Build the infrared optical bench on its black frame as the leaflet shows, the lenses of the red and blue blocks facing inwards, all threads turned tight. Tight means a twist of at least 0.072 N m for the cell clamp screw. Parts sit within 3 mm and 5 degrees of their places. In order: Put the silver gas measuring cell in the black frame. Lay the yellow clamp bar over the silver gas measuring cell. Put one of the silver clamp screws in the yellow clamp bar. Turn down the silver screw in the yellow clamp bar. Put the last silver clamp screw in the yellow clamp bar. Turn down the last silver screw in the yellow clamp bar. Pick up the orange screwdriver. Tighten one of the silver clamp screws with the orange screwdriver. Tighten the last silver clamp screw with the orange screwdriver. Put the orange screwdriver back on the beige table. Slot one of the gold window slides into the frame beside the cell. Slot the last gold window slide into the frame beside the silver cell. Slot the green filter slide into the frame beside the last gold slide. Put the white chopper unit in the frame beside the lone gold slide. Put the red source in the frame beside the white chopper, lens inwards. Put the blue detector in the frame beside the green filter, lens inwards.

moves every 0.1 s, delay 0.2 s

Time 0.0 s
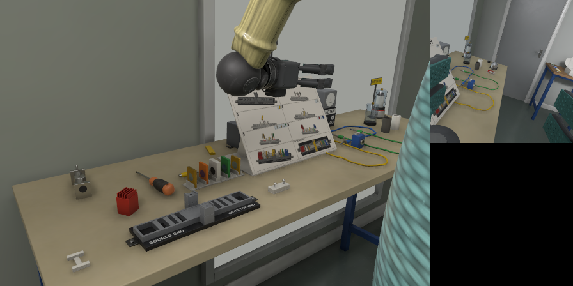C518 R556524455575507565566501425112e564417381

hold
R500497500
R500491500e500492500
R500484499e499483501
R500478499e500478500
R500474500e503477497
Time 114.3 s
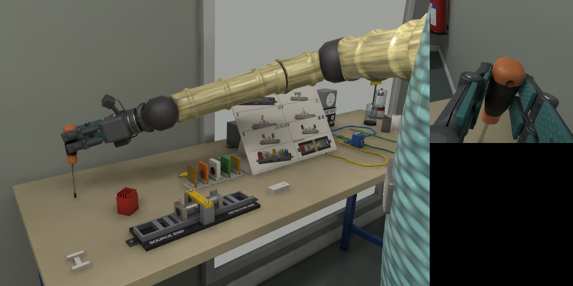C518 R412565453404529499499499600033e581518479

hold
R501507499500500495500
R504508499500500491500
R506507499500500488500
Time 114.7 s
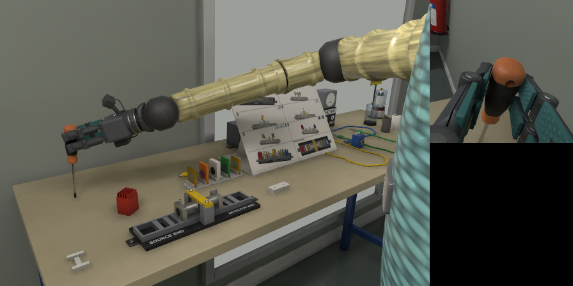C518 R412565454404529499498500600033e582518480

R508507500500500487500
R508507500500500487500e491462499
R509506500500500486500e491463498
R508505500500500484500e486459496
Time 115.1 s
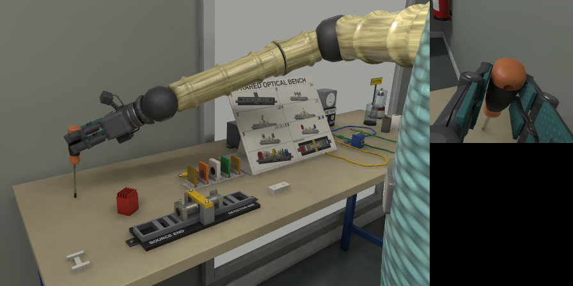C518 R415565453409542498498500600033e578502480

R505504500500500482500e478456493
R502503498500500482500e473454490
R500501499501501481500e471458488
R499501500501500480500e469466487
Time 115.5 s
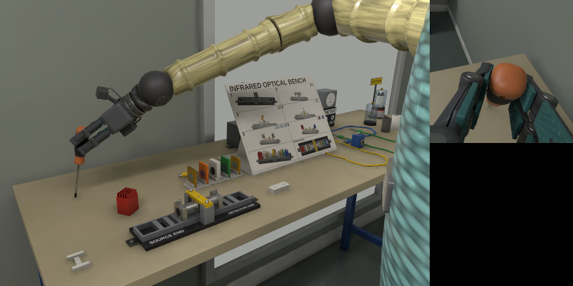C518 R418566454420560498498500600032e573486479

R498501500500500479500
R498500500500500477500
R498500499500500476500
R497500499500500477500
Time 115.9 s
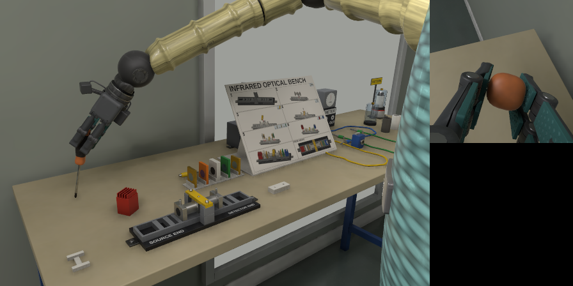C518 R418566454441580499498500600032e561471473

R496501498500500481500
R497501498500500485500
R499502499500500490500
hold
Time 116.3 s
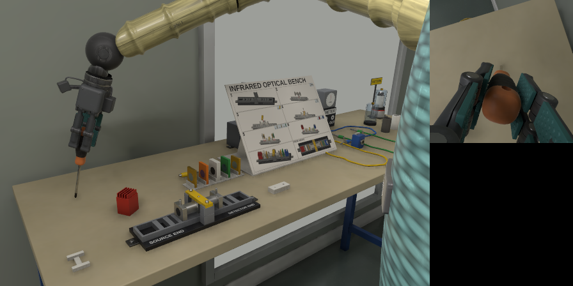C518 R417566454470595499498500600032e546466467

hold
hold
R499485500
R500467501
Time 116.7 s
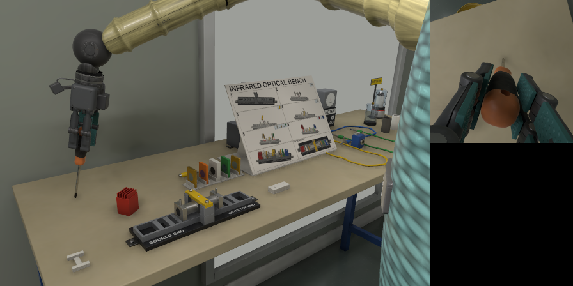C518 R417566453478598500498500600032e541465465

R501452500501500500500
R505450497502496500490
R520462493504483498500
R537479490507469496500
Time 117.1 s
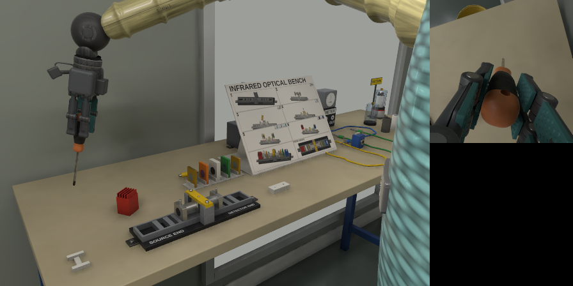C518 R417554454478598500498500600032e544460465

R547490489508461495500
R551496487508458494500
R551499485507458494500
R550499485506458494500
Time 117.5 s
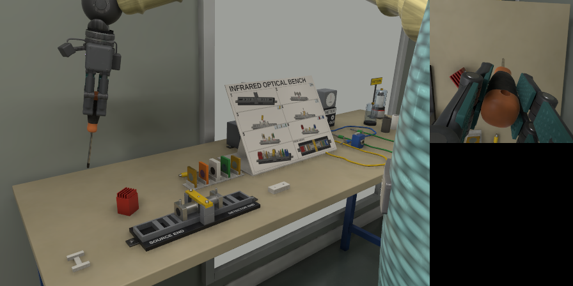C518 R431542450482598501459491591031e557456467

R551499485505457493500
R552499486505457493500e537511509
R551499486504457493500
R551500486504457493500
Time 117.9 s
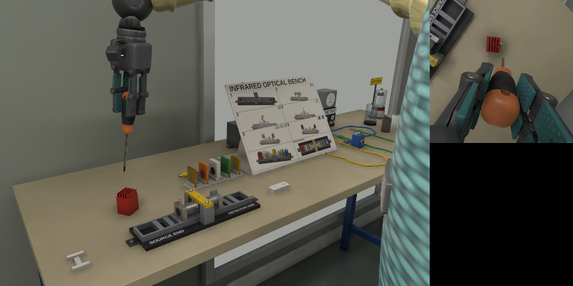C518 R453542444489599502412489546031e574457472

R550500485503457493500
R548502486502459493500
R535511490501470495500
R521521494500482496500
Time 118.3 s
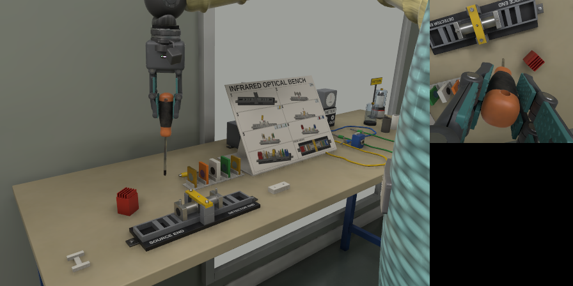C518 R476541439496600504402497483031e590462475

R508516497500492498500
hold
hold
R501499499500500500500
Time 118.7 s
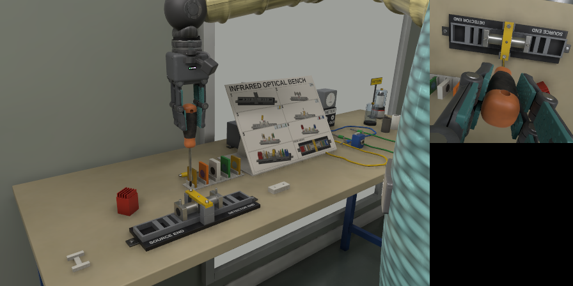C518 R486547436500600504411502454031e597467476

R500500499
R500502498
R500503496
R500503496
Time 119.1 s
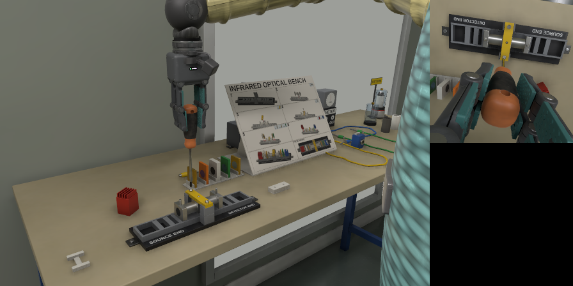C518 R487547436500600504412502453031e597467476

R500503498501502500500
R500503499501511500500
R500503499500523500500
R500503500499536500500
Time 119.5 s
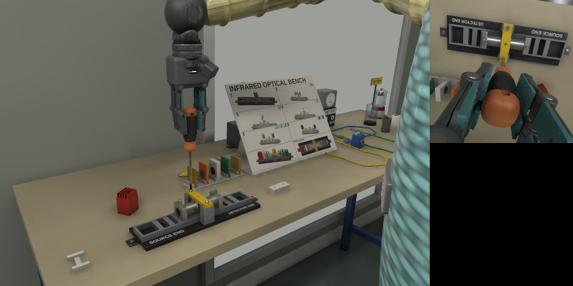C518 R487549435500600505411503454031e596467476

R500503500499545500500e497500500
R499502500499549500500
R499502499500550500500
R500502499500550500500
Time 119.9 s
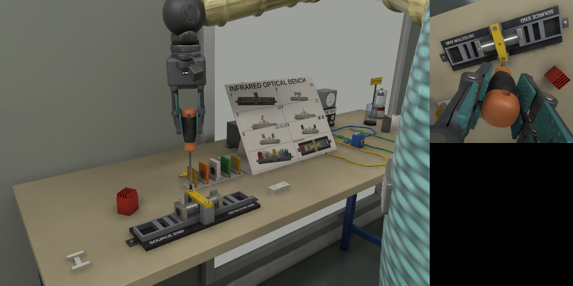C518 R487549435502600504400502503031e594465476

R500502499500550500500
R500502500500550500500
R500502500499550500500e501500500
R500502500499550500500
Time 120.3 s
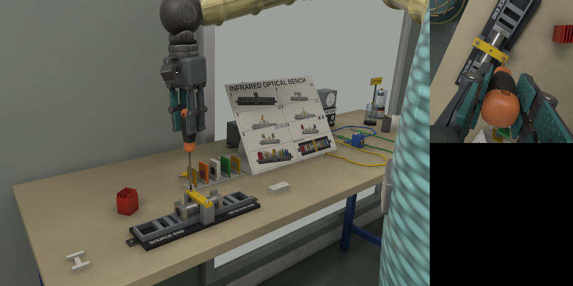C518 R486549435504600502428501570031e593463475

R500502500499550500500
R501502500499550500500
R501502499500549500500
R501502499499549500500e505501500
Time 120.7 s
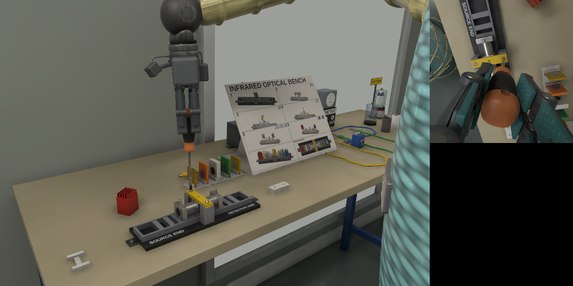C518 R486549435504600498496502600031e594462475

R500502500499550500500
R501502500499550500500
R501502499499550500500
R501502499499550500500
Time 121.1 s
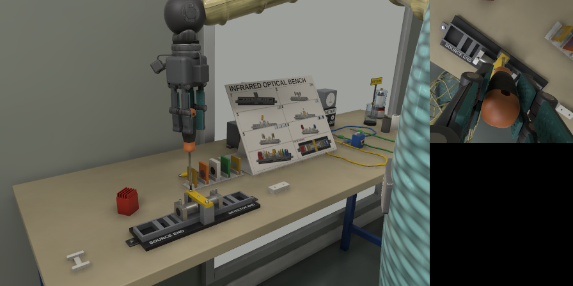C518 R486549436501600496565502576031e596461475

R500502499499550500500
R500502499499550500500e503497499
R500502498499550500500
R501502498499551500500
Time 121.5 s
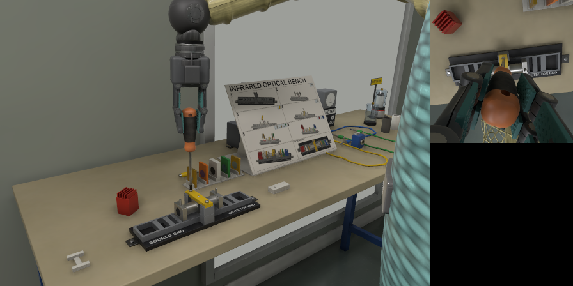C518 R487549436498600497599503512031e598458474

R501502499499547500500
R500502499499532500500
R500502499499517500500
R500502499499509500500
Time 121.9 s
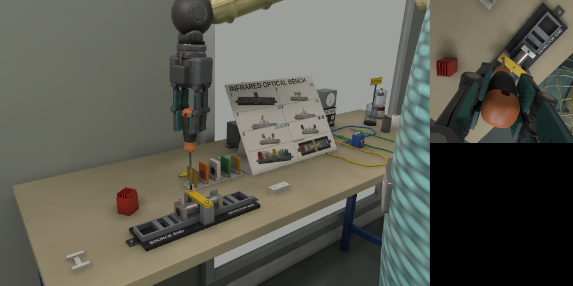C518 R487549436495600499582503443031e598455472

R500502499499507500500
R500502499499507500500e501503501
R500502499499508500500
R500502499499508500500
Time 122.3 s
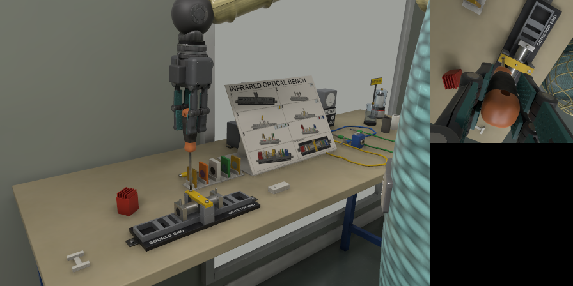C518 R487549436495600500571503430031e598454472

R500502499499507500500
R500502499499507500500
R500502499499507500500
R500502499499507500500
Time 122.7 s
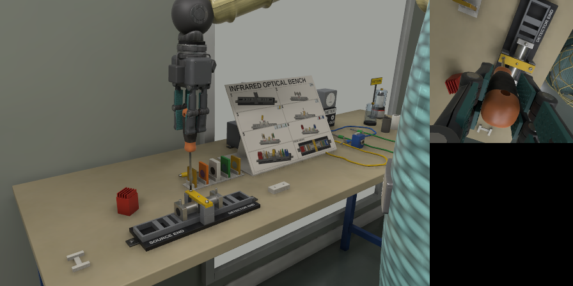C518 R487549436495600500564503423031e598454472

R500502499499508500500
R500502499499508500500
R498503495499506500500e491480492
R498504493498506500500e479448476
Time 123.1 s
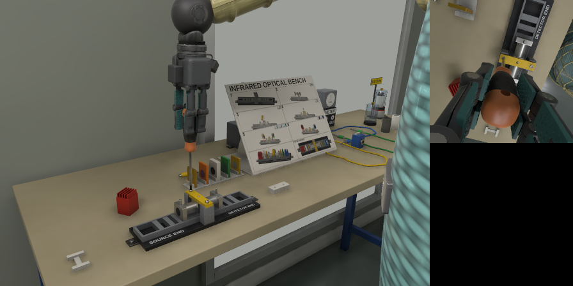C518 R487549436495600500556503418031e598453472

R500502498499508500500e475429463
R501502501499511500500e472430456
R502501501500513499500e466435452
R502501502501514499500e462442449
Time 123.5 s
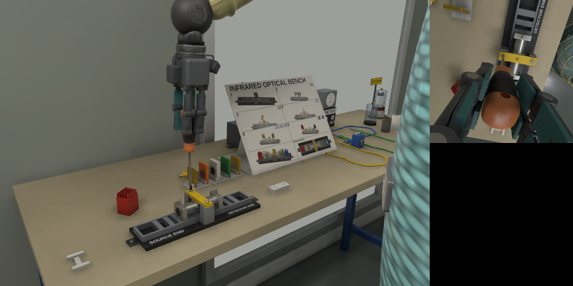C518 R486550434495600500549503413031e591434462

R501501502501514499500e463451451
R500501501502514500500e463459453
R500501500502513499500e464465456
R500501500502513499500e465471458
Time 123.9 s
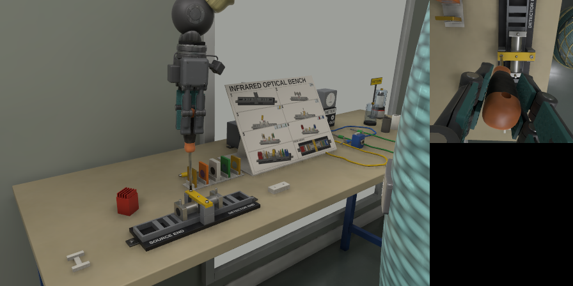C518 R487550435495600499533500405031e578411444

R500500500502515499500e466475459
R500500499502520499500e458474450
R500500499502524499500e453476443
R499500499502517498500
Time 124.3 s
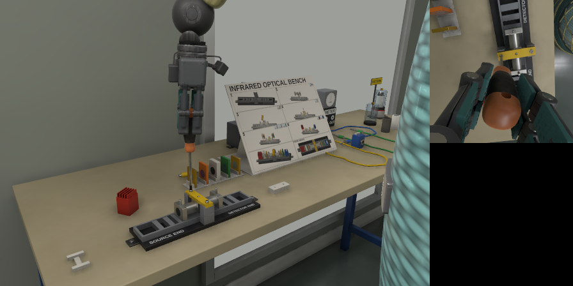C518 R487550435494600500514501401031e567400428

R500500499502508498500
R501500501501505499500
hold
R501500501
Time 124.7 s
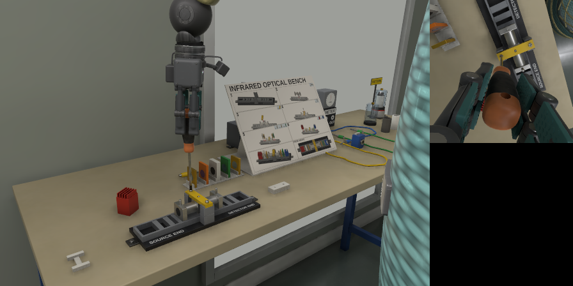C518 R487550435496600502494502400032e556394414

R500500500502499499500
R500500500502491499500
R501494501501485499500
R501488501501481499500
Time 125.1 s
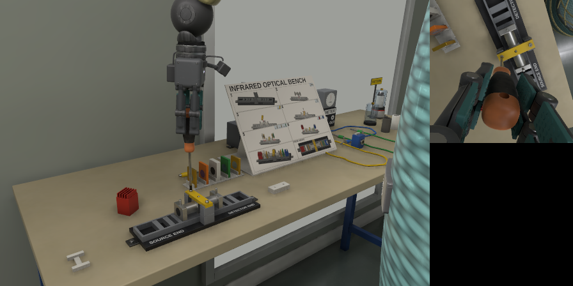C518 R487550435496600502493502400031e556394414

R500490500502472499500
R499495498502462499500e520508522
R499499499502459499500e521513527
R499500500501458499500
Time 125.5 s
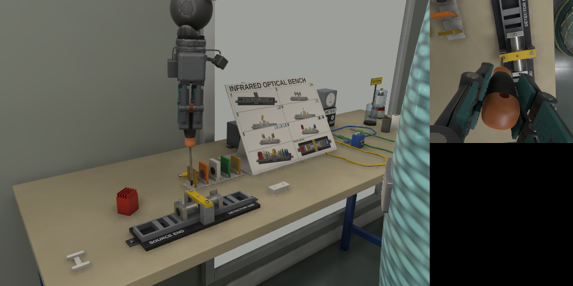C518 R487547435496600503524504403031e562394418

R500500500501458499500
R501500500502458499500
R500500499502458498500
R500499499502458498500
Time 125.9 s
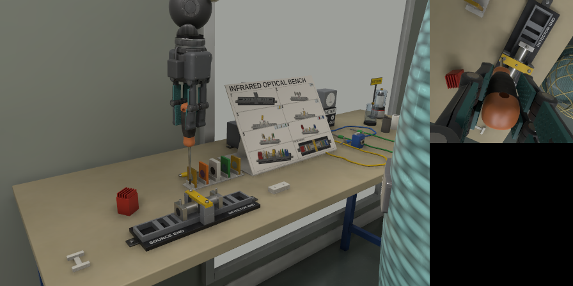C518 R487546435496600503577505437031e571401431

R500499500501458498500
R501500500501458498500e514519521
R500500500502458498500
R499500499502458498500
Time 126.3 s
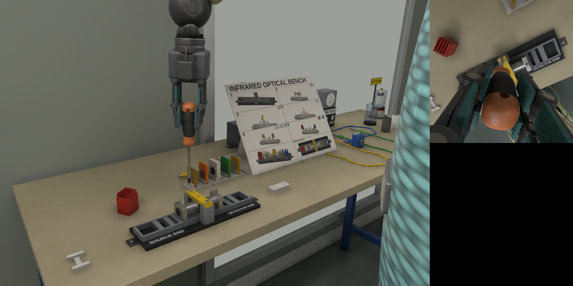C518 R487546435497600503600503496031e579410443

R499500498501458498500
R500499499501458499500
R500500500501458499500
R500500500501458498500
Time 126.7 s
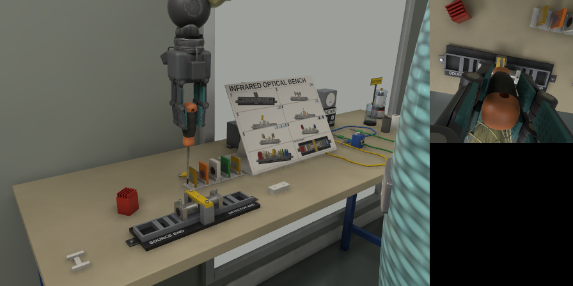C518 R487546435498600504582500557031e584418451

R500499499502458497500
R499499499502457498500
R500500499501458498500
R501500500501458498500
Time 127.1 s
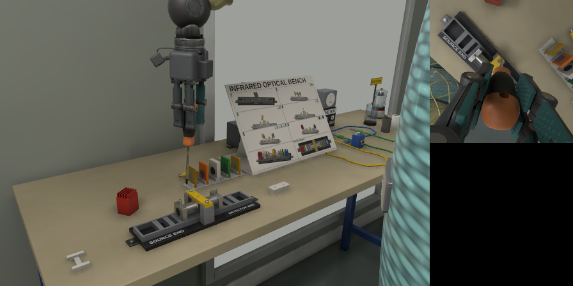C518 R487546435498600504532497595031e588426457

R500499500501458498500
R499499499501457497500
R499499498501458497500
R500500499501458498500
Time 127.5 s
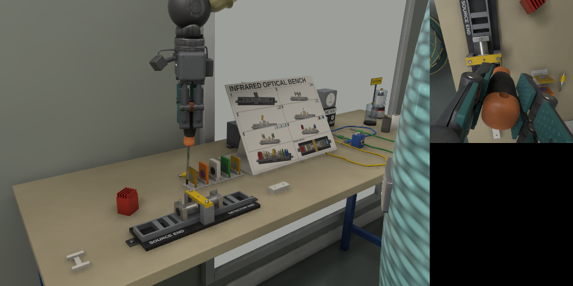C518 R487546436498600505468495595031e591433462

R500500499501458498500
R500500500501458497500
R500499500501458497500
R500500499501458498500
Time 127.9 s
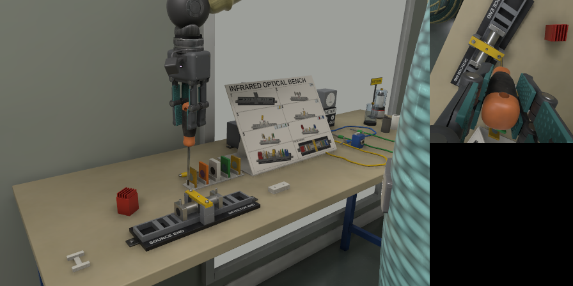C518 R487546435498600505418496556031e592439465

R500501499501465498500
R500503499501475498500
R499503499500486499500
hold
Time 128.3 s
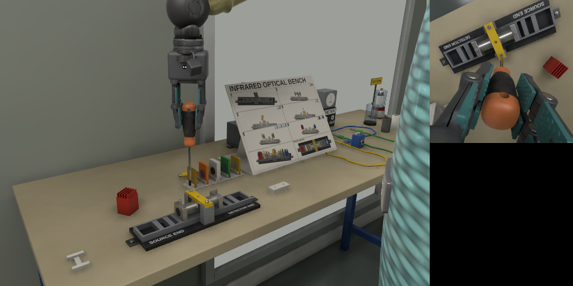C518 R487546435499600506400499500031e593443467

hold
hold
R500502498
R500505498501500500500
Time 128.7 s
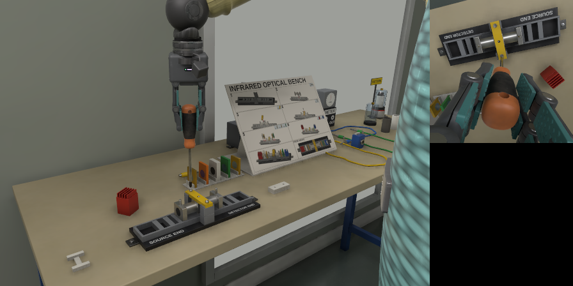C518 R487547435499600506401499487031e593444468

R500505498
R500504499500502500500
R500503499500511500500
R499503499500522500500
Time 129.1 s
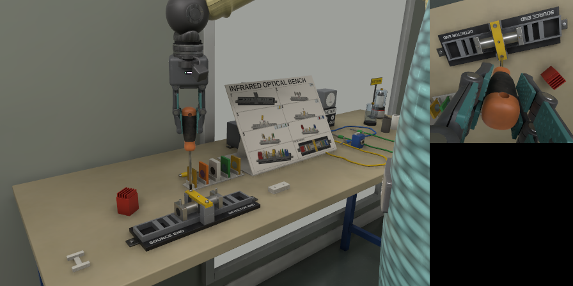C518 R487549435499600506401499487031e592444468

R499503499500535500500
R499503500500544500500
R499503501500549500500
R499503501500551500500
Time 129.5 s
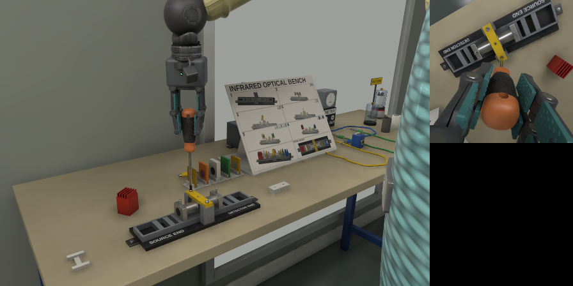C518 R487550435501600507402499519032e589441466

R499502501500551500500
R500502501500554500500
R500502501500552500500
R500502501500552500500
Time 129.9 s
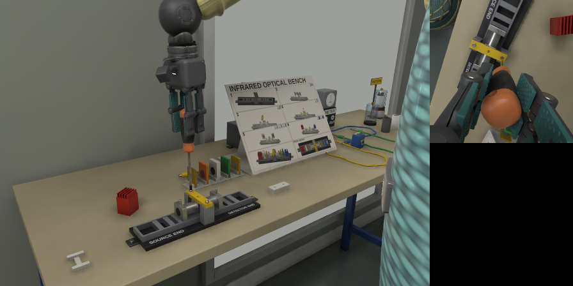C518 R486550435504600504437500578031e585436463

R500502501500550500490
R500501501500550500490
R501501501500550500490e492481486
R501501501500551500490
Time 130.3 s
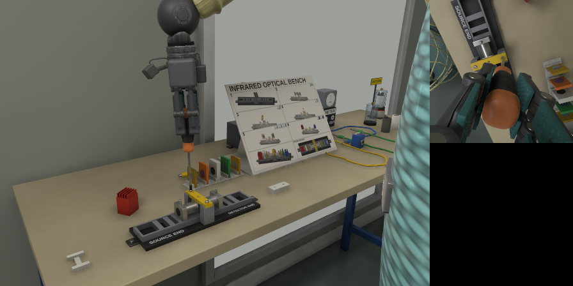C518 R486550435506600500507500600028e582430459

R501501501500551499490
R501501501501551499490
R500501501501551500500
R501501500501549500500
